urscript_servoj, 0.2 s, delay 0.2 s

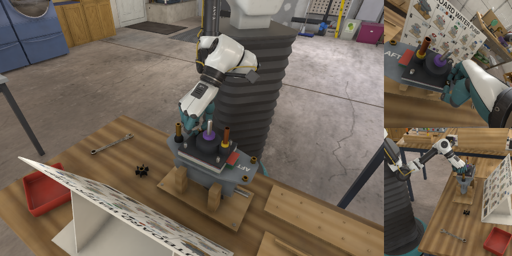R joints 10 5 104 -26 -93 52, 443 -343 191, 0 0 -100, 52 -85 0, 7, tips 18 29 106, 19 60 108, 6 43 71, -10 40 64, -22 39 57. Torso joints 450. Base. Camera 891 -466 562, -77 18 -61, 22 98 1
servoj([0.1808, 0.0851, 1.8078, -0.4539, -1.6173, 0.9113])
rq_move(236)
set_thumb([0.018, 0.029, 0.106])
set_index([0.019, 0.060, 0.108])
set_middle([0.006, 0.043, 0.071])
set_ring([-0.010, 0.040, 0.064])
set_little([-0.022, 0.039, 0.057])
set_torso([0.450])
set_base([0.000, 0.000, 0.0000])

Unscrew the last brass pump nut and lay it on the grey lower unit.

servoj([0.2904, 0.0161, 1.6405, -0.6476, -1.7788, 1.2526])
rq_move(253)
set_thumb([0.018, 0.034, 0.107])
set_index([0.019, 0.055, 0.108])
set_middle([0.006, 0.043, 0.074])
set_ring([-0.010, 0.040, 0.066])
set_little([-0.021, 0.039, 0.060])
